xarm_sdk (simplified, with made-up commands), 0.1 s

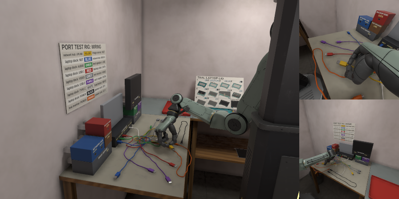R 170 428 34, -30 -30 -91, -59 81 -7, 0, tips 22 45 129, 25 64 131, 8 53 79, -13 50 70. Base. Camera -743 310 545, 94 23 -27, 24 -97 1
arm.set_servo_cartesian([169.9, 428.5, 33.8, -175.6, -24.8, -145.8])
arm.set_gripper_position(0)
arm.move_thumb(22.3, 45.1, 128.8)
arm.move_index(25.3, 64.4, 130.5)
arm.move_middle(8.2, 53.3, 79.2)
arm.move_ring(-13.5, 50.1, 70.0)
base.move(0.0, 0.0, 0.0)

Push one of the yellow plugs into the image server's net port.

arm.set_servo_cartesian([168.0, 431.1, 36.7, -175.5, -24.8, -147.3])
arm.move_thumb(22.9, 49.1, 126.8)
arm.move_index(26.0, 60.3, 128.4)
arm.move_middle(8.2, 52.8, 79.9)
arm.move_ring(-13.4, 49.8, 70.8)
